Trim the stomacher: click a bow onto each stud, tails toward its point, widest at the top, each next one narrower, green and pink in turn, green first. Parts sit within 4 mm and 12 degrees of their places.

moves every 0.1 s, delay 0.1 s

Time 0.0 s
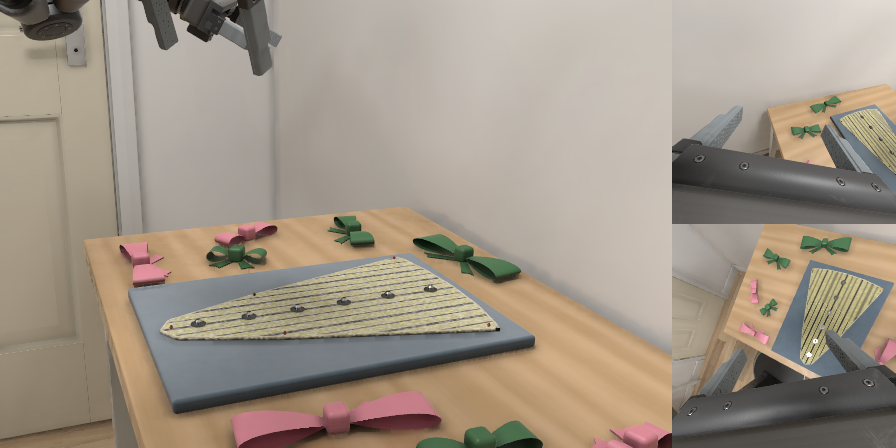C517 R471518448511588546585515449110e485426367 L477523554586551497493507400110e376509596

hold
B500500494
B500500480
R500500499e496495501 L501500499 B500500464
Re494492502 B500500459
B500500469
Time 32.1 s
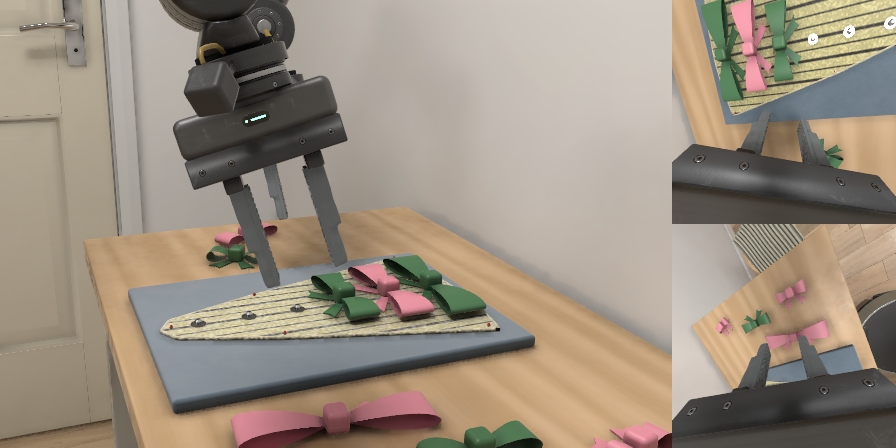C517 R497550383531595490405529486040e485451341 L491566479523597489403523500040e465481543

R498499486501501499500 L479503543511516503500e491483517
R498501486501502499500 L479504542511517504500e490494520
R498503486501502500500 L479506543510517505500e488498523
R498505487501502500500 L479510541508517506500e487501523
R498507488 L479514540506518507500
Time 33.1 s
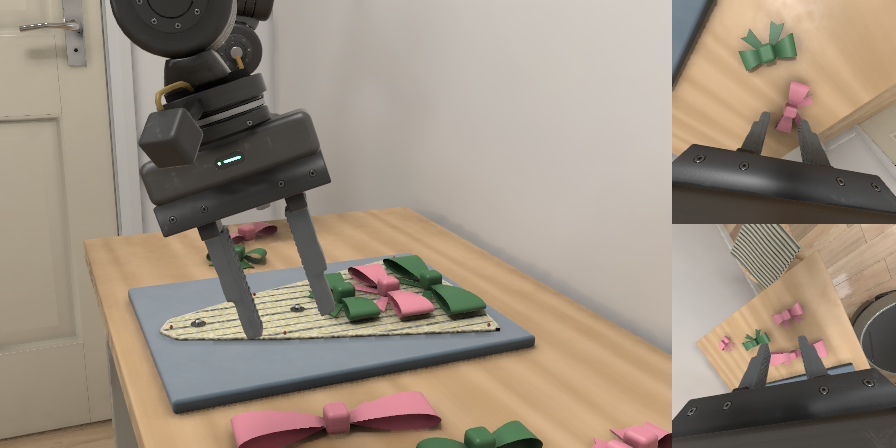C517 R495556371532595492405531492040e478459324 L470577519506600506422501562040e451479565

R500507498501501499500 L499503501
L500501500500500500500
R499500500501500500500 L500500500
hold
hold
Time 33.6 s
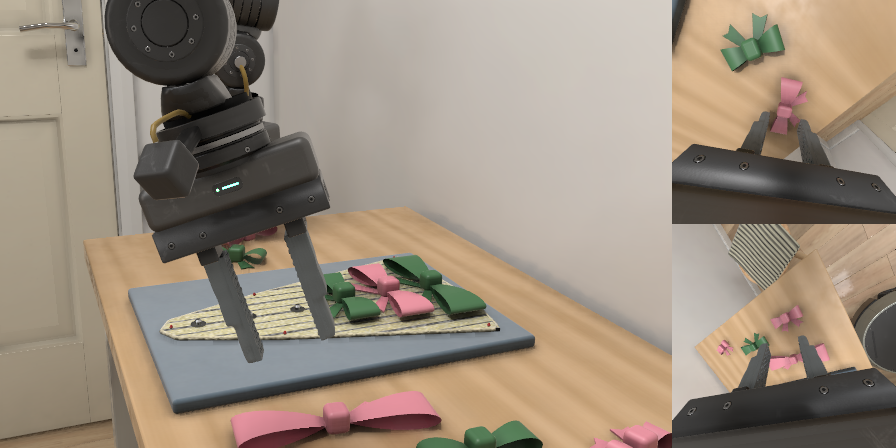C517 R495558370532594493405532494040e477461323 L470579519505600506423500564040e451480566

L499502498
L498505497500500499500
L498511497
L500516499
L500516500
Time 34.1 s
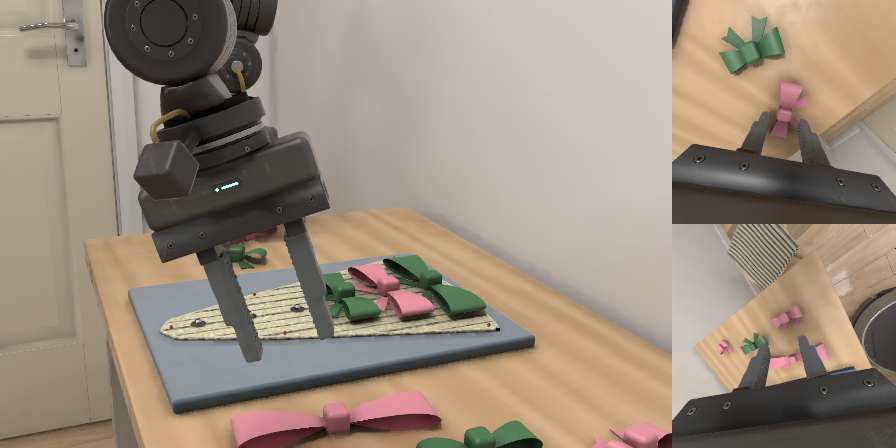C517 R495558370532594493405532494040e477461323 L469581518506600506423500564040e452482565

L500511500500500500472
L500506500
L500503500
hold
hold
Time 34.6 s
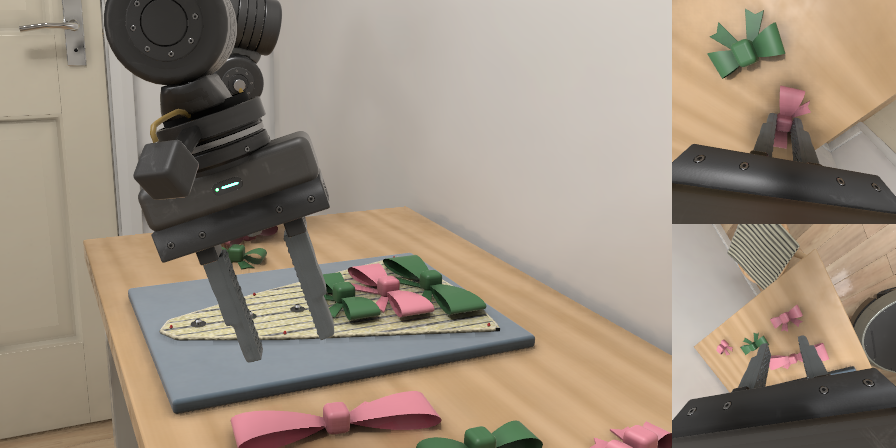C517 R495558370532594493405532494040e477461323 L470586518506600506423500564021e452486564

hold
L500499500
L500492500
L500484500
L500473500
L499469500
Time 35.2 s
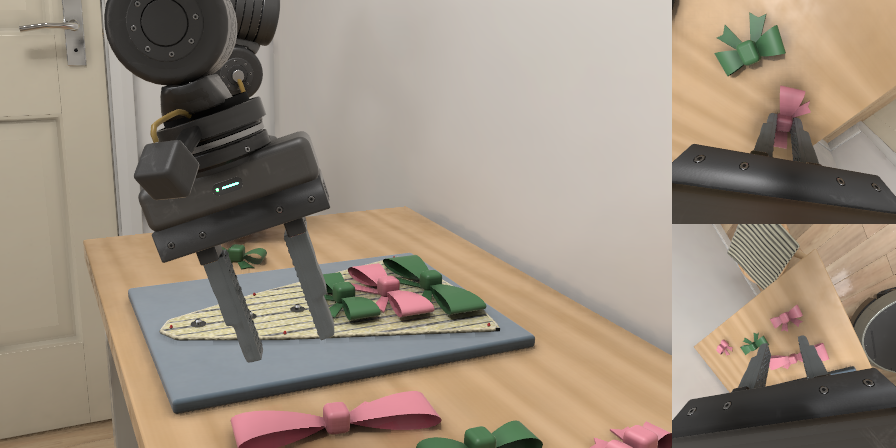C517 R495558370532594493405532494040e477461323 L469580518506600506423500564021e452482565

L500478500
L500491500
L500499500e502494497
Le501495499
hold
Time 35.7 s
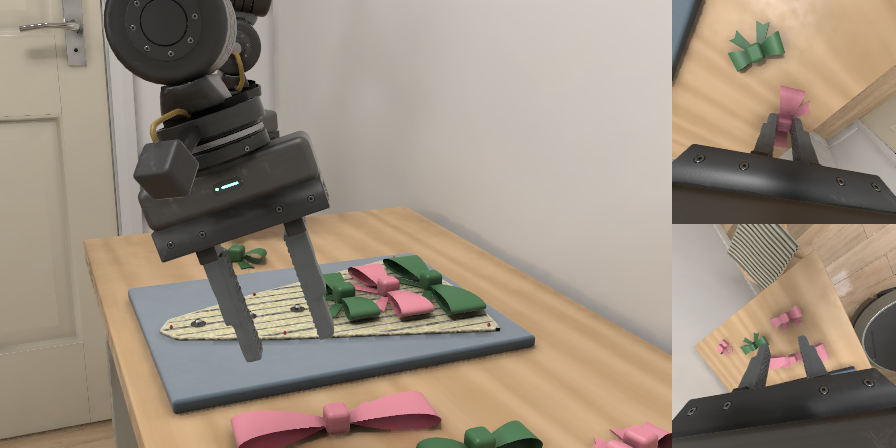C517 R495558370532594493405532494040e477461323 L470574518505600506423500564021e451477565

hold
hold
L504495487500493500500
L508490473500485500500
L512488459501481500500e527487457
L514489453501481500500e528483449
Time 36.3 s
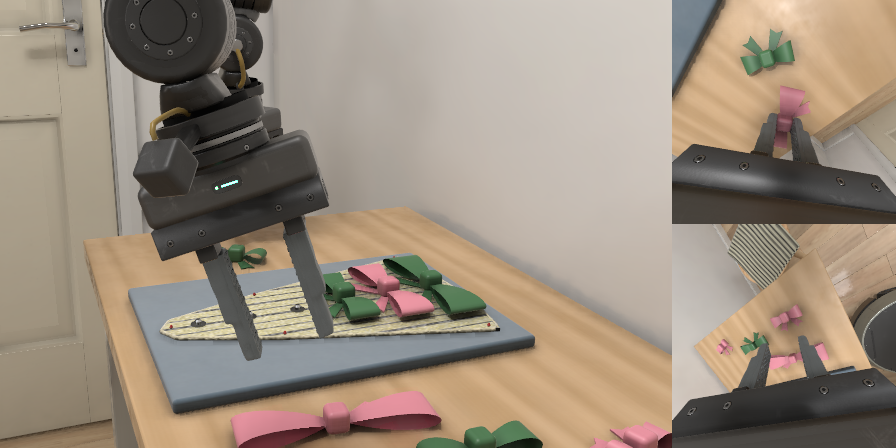C517 R495558370532594493405532494040e477461323 L471572513505600506417501556021e455475560

L515491450500480500500e525487448
L514493450499480500500
L514496450499480500500
L514497449500480500500e515493448
L515499449500480500500e512493445
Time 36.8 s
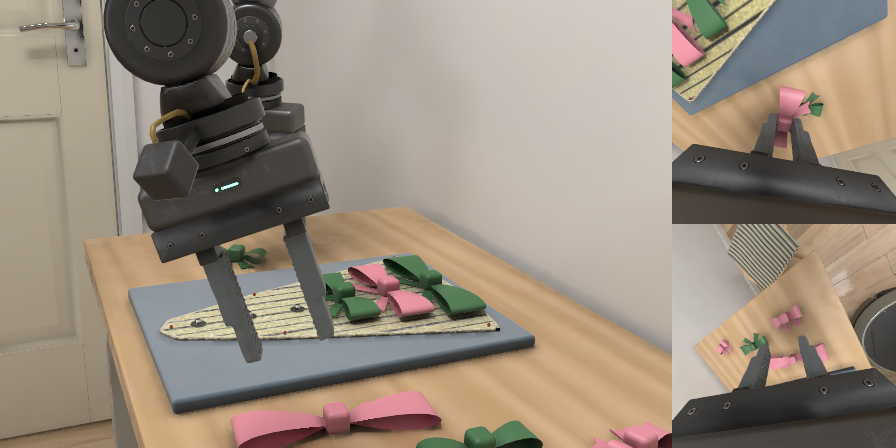C517 R495558370532594493405532494040e477461323 L479568489502600508403500524021e467471535

R500500499 L515501449500481499500
L514504450500481499500
L514506450499480500500
L515509451499480500500
L514512453500481499500
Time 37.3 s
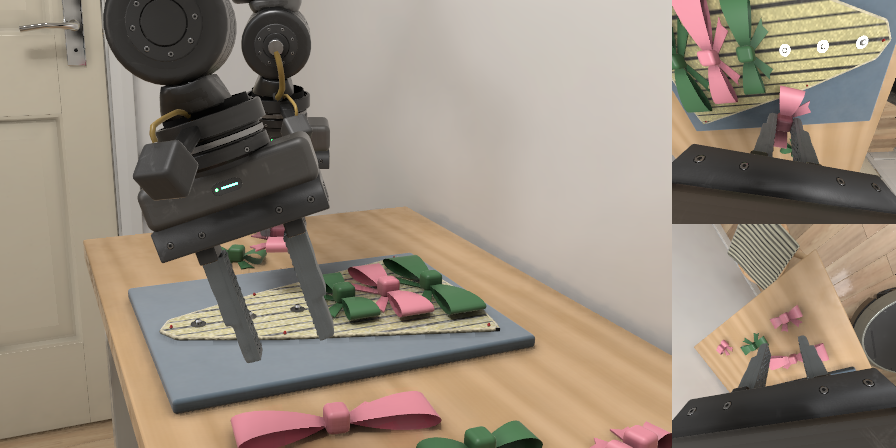C517 R495558370532594493405532494040e477461323 L487569463499600508401500489021e472473509

L511514461500483499500
L508514471500485499500
L504510486499491499500
L502504496
hold
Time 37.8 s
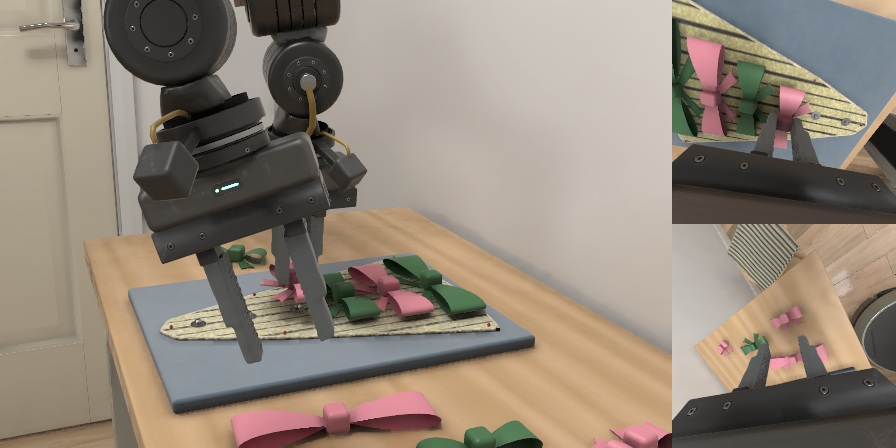C517 R495558370532594493405532494040e477461323 L492576445497600508408500462021e471481490

L500500501500500500500
hold
hold
hold
L499505500
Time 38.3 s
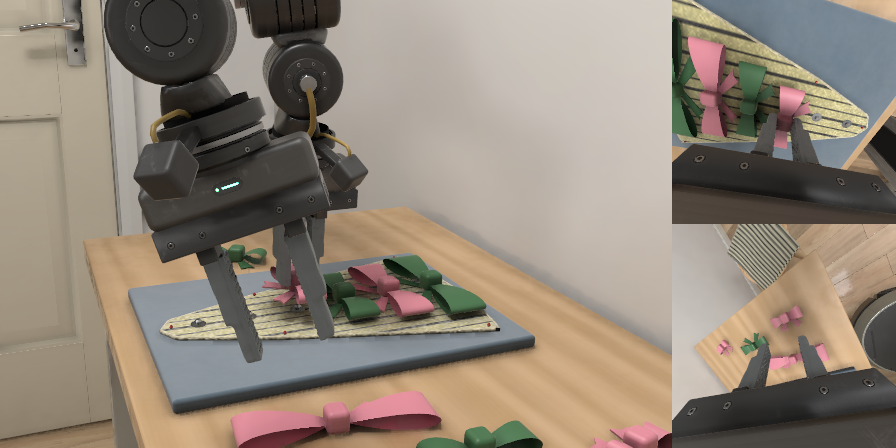C517 R495558370532594493405532494040e477461323 L492576445497600507408500462021e471481490

L499511499
L499513499
L500511500
L500509500
L500508500
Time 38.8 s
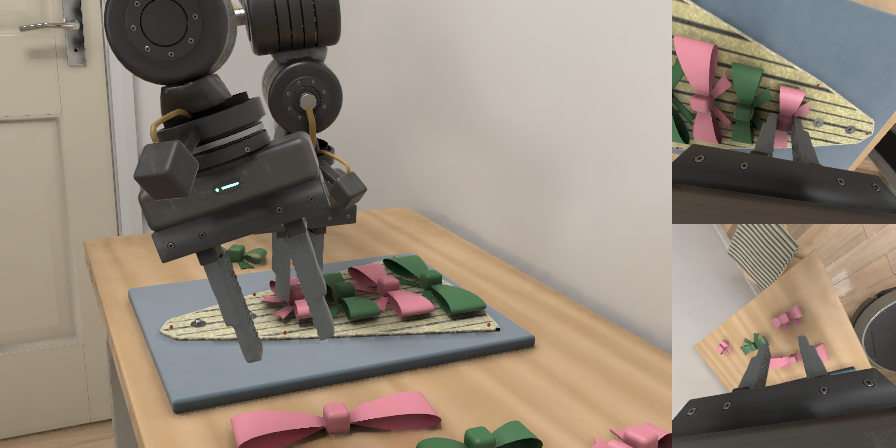C517 R495558370532594493405532494040e477461323 L492581445497600507408500462021e471485489

L499506501
L499506501500500500500
hold
hold
L499503500
L499500500
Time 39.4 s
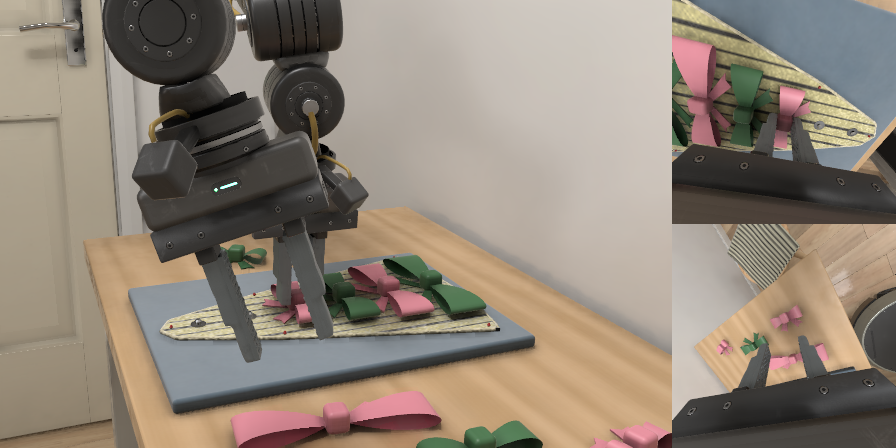C517 R495558370532594493405532494040e477461323 L492581445497600508408500461021e471485489

L500499500
hold
hold
L500500500
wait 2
L499500500500500500519
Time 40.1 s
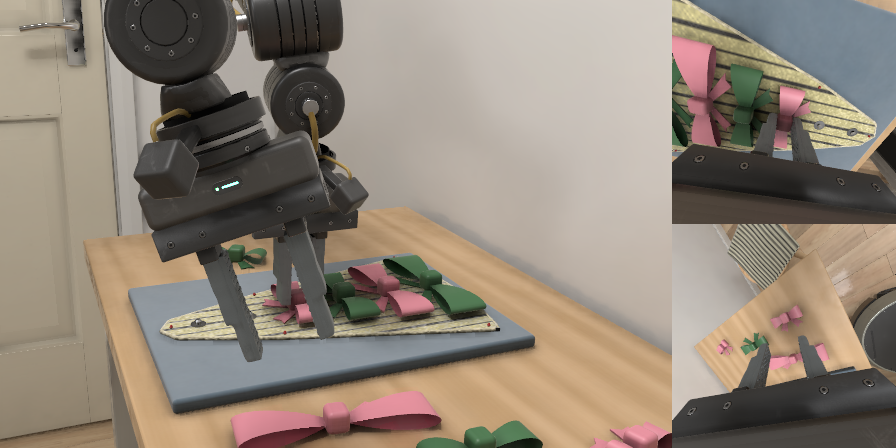C517 R495558370532594493405532494040e477461323 L492581445497600508408500461021e471485489

hold
hold
hold
hold
hold
L501492500
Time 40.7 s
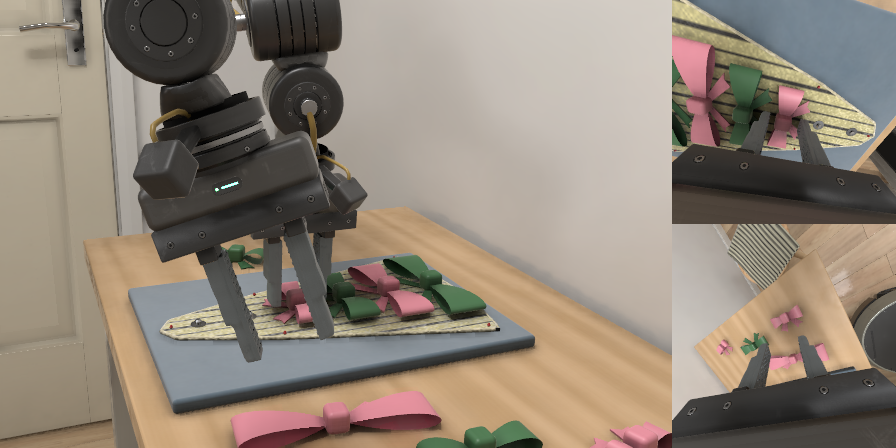C517 R495558370532594493405532494040e477461323 L492581445497600508408500462040e471485489

L501478500
L498470506501496499500e502474508
L493474516503490498500e502472514
L489481525504485496500e501473517
L487487530504483495500e501478521
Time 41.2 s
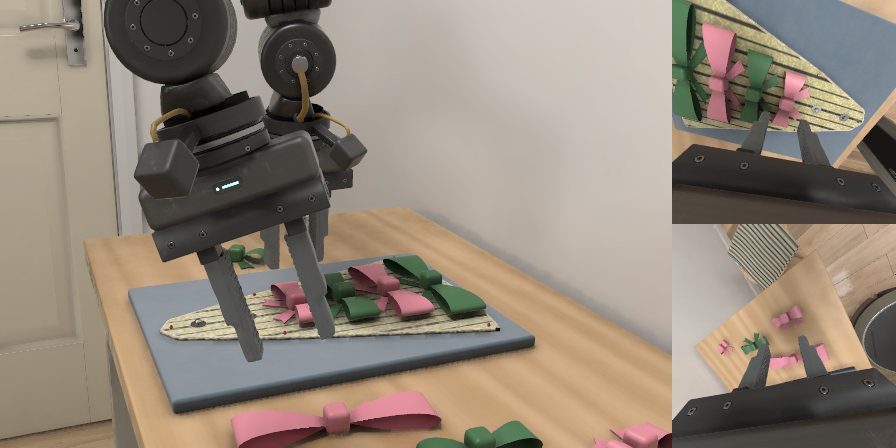C517 R495558370532594493405532494040e477461323 L490571449498600510412503453040e471476492

L487489532504483494500e501482524
L486493533503483493500e500484523
L486496533502483492500e499484524
L486498533500483491500e499489526
L486499532499483490500e499494528
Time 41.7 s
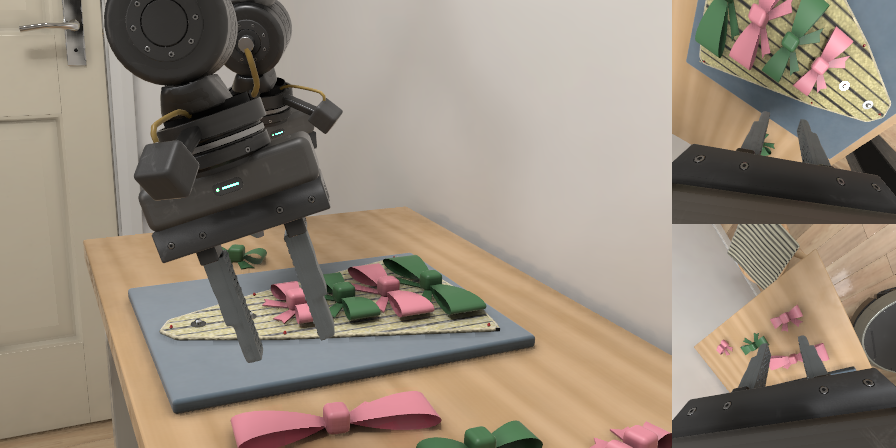C517 R495558370532594493405532494040e477461323 L483567465507599515431516429040e471466504

L487501532497484490500e498498529
L487504532496484491500
L487505532494484491500
L486507531492485491500
L486509530491485492500
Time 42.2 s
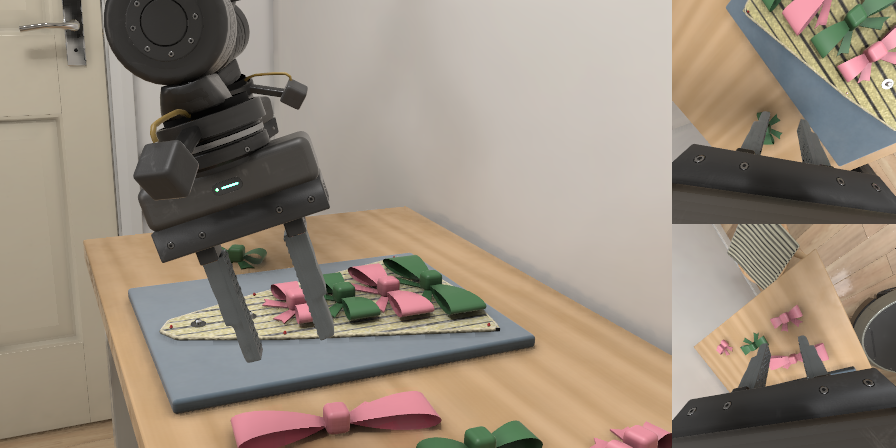C517 R495558370532594494405532494040e477461323 L476568483522597511460519410040e470467524

L487513529490486493500
L488516526489486494500e489527547
L489518522488487495500
L492517517489488496500
L496513510492492498500
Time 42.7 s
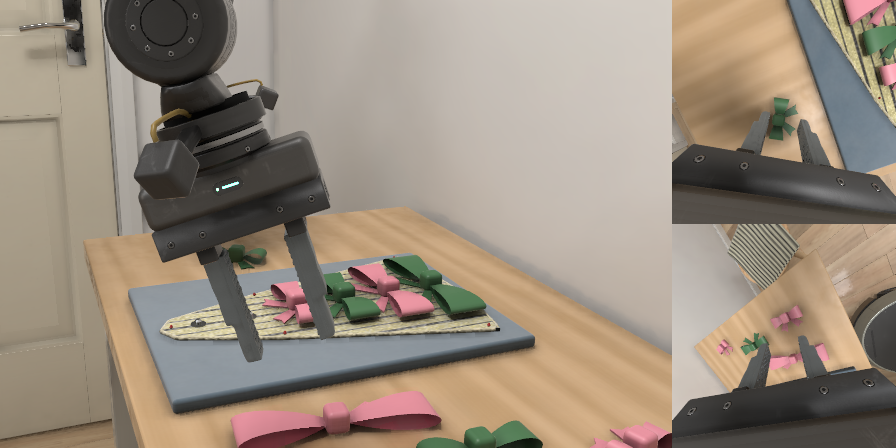C517 R495558370532594493405532494040e477461323 L470575494530595500482505402040e465476543

L498507503
hold
L500500499500500500500
hold
hold
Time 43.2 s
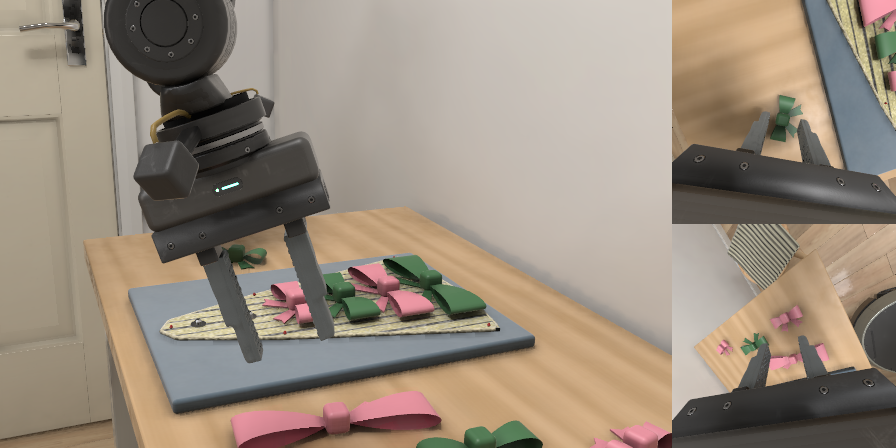C517 R495558370532594494405532494040e477461323 L469578496531595497488500401040e461481550

hold
hold
L500511500
L500522500499500499500
L500522500
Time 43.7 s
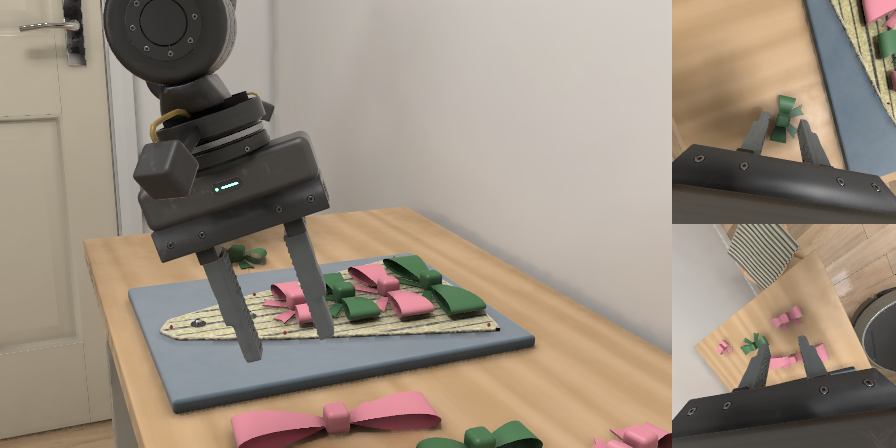C517 R495558370532594494405532494040e477461323 L469581496531595496488500401040e461483550

L500514500500500499472
L500507500
hold
hold
hold
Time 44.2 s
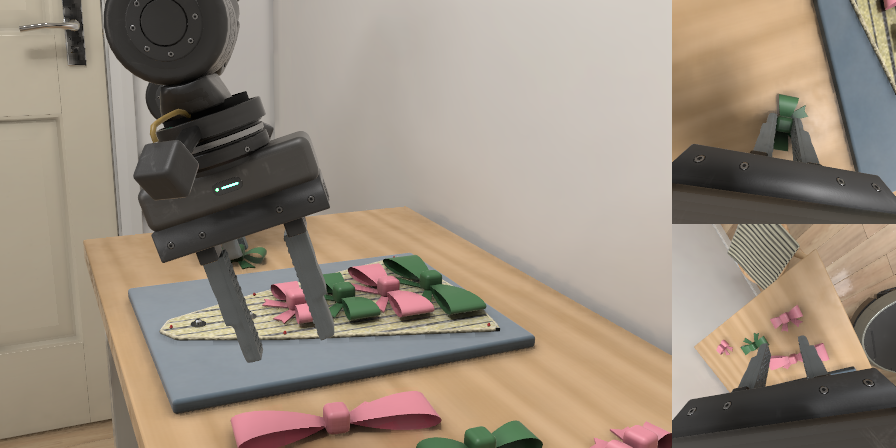C517 R495558370532594493405532494040e477461323 L469586496532595496488500401021e460490551

hold
L500499500
L500492499
L500484500
L500474500
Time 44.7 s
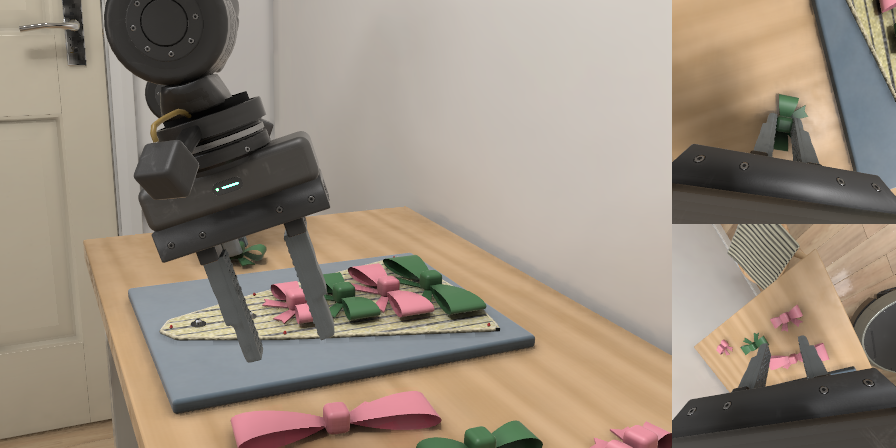C517 R495558370532594493405532494040e477461323 L469584496532595496488500401021e460489551

L500469500
L500477500e501477497
Le500489498
hold
hold
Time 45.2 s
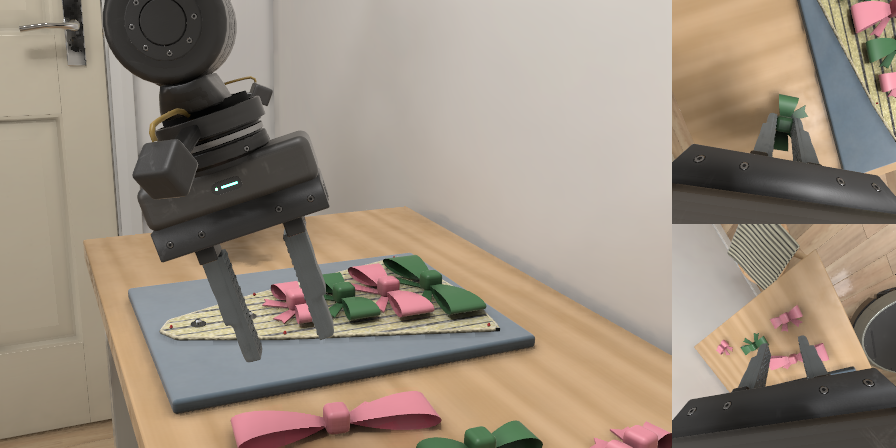C517 R495558370532594493405532494040e477461323 L469574496532595496488500401021e461478550

hold
hold
L501495490500507500500
L503491479500514500500
L506489468500519500500
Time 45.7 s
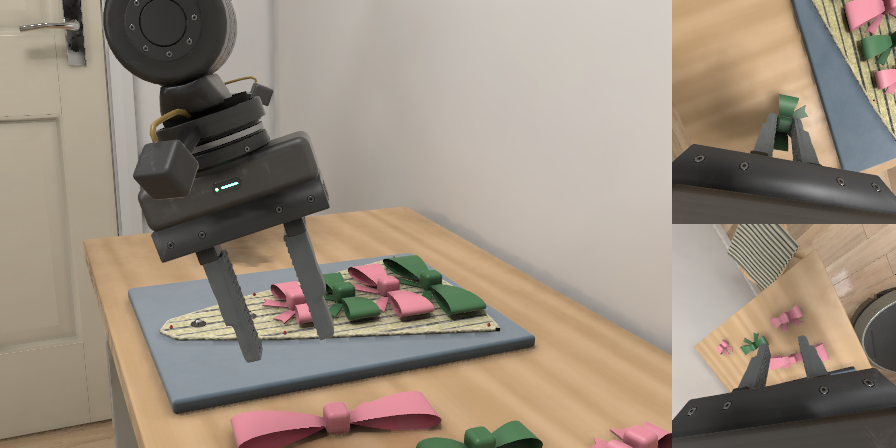C517 R495558370532594493405532494040e478460323 L470574493532595494481500402021e461478550

L507490463499520500500
L507491461499520500500
L507493461499519500500
L506495462500519500500e510499477
L507497461500519499500e509498475
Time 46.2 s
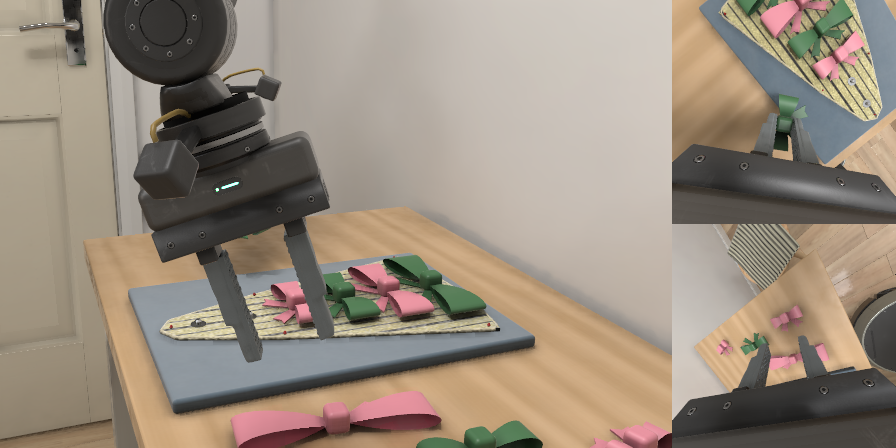C517 R495558370532594493405532494040e478460323 L474569473527595483446500416021e466477539

L507498460499520499500
L507500460499520500500
L506502461499519500500
L506504462500519500500
L505507463500519500500
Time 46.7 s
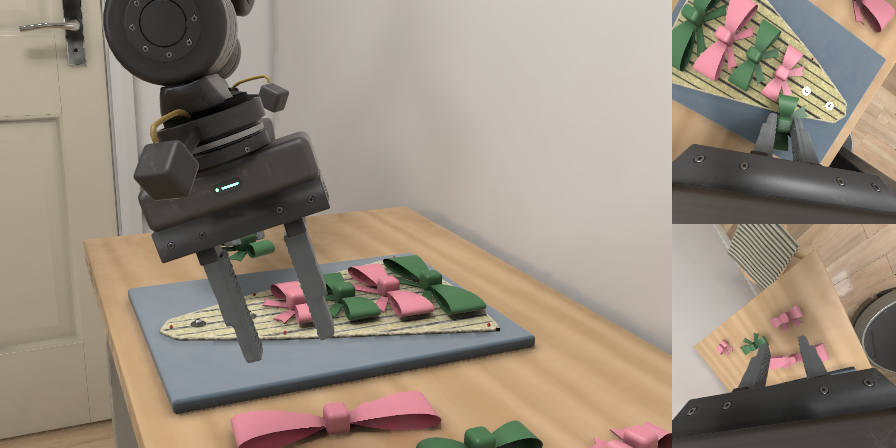C517 R495558370532594493405532494040e478460323 L478570452520595474421500439021e470479526

L505509464499519499500
L504511471499518499500
L503511480499515500500
L501508490500509500500
L500504496
